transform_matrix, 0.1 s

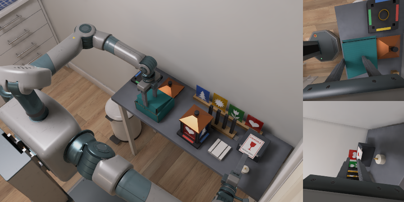R 572 -595 114, 99 13 -9, -9 -1 -100, 30. L 565 -32 115, -6 0 -100, 100 2 -6, 68. Base. Camera -80 -713 1405, 40 42 -81, 64 -76 -7
right matrix: 0.135 -0.088 0.987 0.572 -0.991 -0.007 0.134 -0.595 -0.005 -0.996 -0.088 0.114; gripper: 0.030
left matrix: -0.017 0.998 -0.057 0.565 1.000 0.017 -0.003 -0.032 -0.002 -0.057 -0.998 0.115; gripper: 0.068
base: 0.000 0.000 0.000

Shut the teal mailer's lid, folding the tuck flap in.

right matrix: 0.134 -0.088 0.987 0.572 -0.991 -0.007 0.134 -0.594 -0.005 -0.996 -0.088 0.114
left matrix: -0.017 0.998 -0.068 0.563 1.000 0.016 -0.002 -0.032 -0.001 -0.068 -0.998 0.112
